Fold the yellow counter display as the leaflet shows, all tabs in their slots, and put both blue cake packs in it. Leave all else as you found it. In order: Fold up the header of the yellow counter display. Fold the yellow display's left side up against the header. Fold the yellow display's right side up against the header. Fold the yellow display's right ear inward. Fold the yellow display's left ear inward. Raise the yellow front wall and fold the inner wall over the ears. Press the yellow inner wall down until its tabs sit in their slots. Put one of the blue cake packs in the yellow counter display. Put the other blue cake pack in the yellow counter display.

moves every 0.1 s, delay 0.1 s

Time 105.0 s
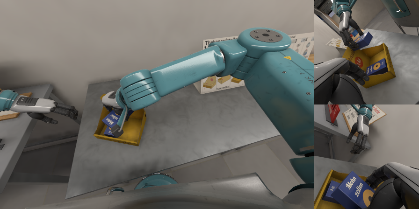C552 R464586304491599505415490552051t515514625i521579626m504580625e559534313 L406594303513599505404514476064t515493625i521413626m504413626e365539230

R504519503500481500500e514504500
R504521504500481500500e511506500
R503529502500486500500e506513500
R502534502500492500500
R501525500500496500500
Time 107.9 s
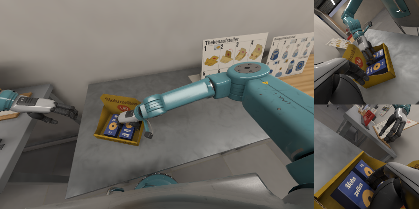C552 R467617305488599503402488518054t515512625i521581626m504581625e565553312 L406594303513599505404514476064t515493625i521413626m504413626e365539230

R500497500t500495500i500505500m500507500
R500489499m500507500e497487502
R499471496500501499500t500497500e499478503
R498456491500504500500m500500501e499474503
R496456479500510500500m500499500e494482503
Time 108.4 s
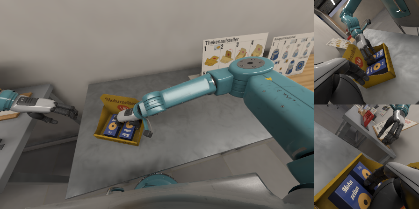C552 R467612305490599502402489519065t515507625i521586626m504588625e565548312 L406594304513599505404514476064t515493625i521413626m504413626e365539230

R496464467501515500500m500498500e485493502
R502475467501515501500e485499500
R504487481501509501500
R502496494
hold
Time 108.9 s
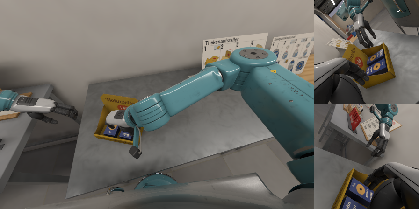C552 R467595292489599506408488538064t515507625i521586626m504586625e560543313 L406594304513599505404514476064t515493625i521413626m504413626e365539230

R500501500500500500500
hold
hold
R500500500
hold
R509498503
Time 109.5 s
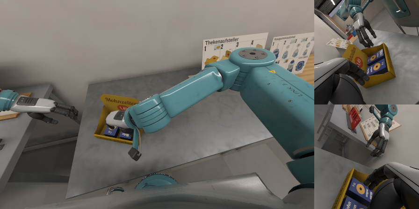C552 R467595292489599506409488539064t515507625i521586626m504586625e560543313 L406594304513599505404514476064t515493625i521413626m504413626e365539230

R525496509
R537494513
R541493514
R541493514e548488489
R540494514e548486486
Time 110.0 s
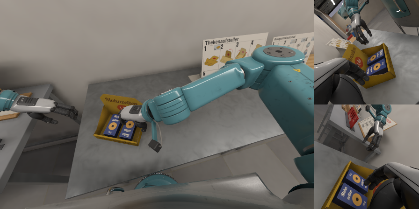C552 R480593297489599506409487539064t515507625i521586626m504586625e576541311 L406594304513599505404514476064t515493625i521413626m504413626e365539230

R540494514
R541494514
R541493514
R540493514
R540494514
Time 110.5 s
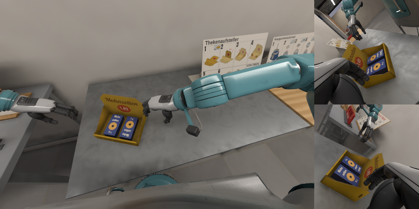C552 R502589304489599506409487539064t515507625i521586626m504586625e602535301 L406594304513599505404514476064t515493625i521413626m504413626e365539230

R541494514
R532495511
R515497506
hold
hold
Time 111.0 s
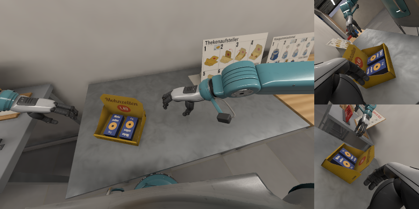C552 R519587310489599506409487539064t515507625i521586626m504586625e618533287 L406594304513599505404514476064t515493625i521413626m504413626e365539230

hold
hold
hold
R500501500
hold
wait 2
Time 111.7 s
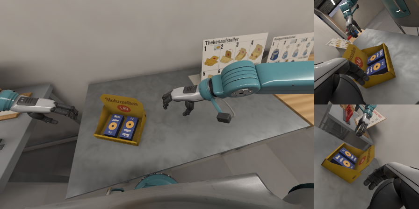C552 R519587310489599506409488539064t515507625i521586626m504586625e618533287 L406594304513599505404514476064t515493625i521413626m504413626e365539230

hold
hold
hold
hold
hold
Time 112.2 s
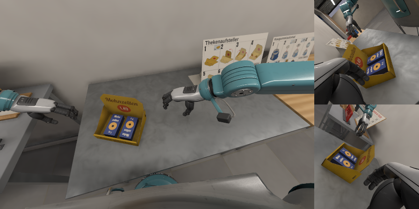C552 R519587310489599506409488539064t515507625i521586626m504586625e618533287 L406594304513599505404514476064t515493625i521413626m504413626e365539230

hold
hold
hold
hold
hold
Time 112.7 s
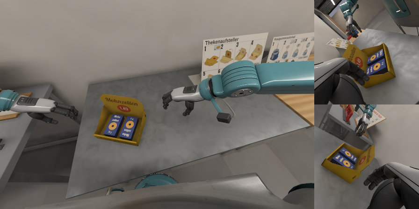C552 R519587310489599506409488539064t515507625i521586626m504586625e618533287 L406594304513599505404514476064t515493625i521413626m504413626e365539230

done
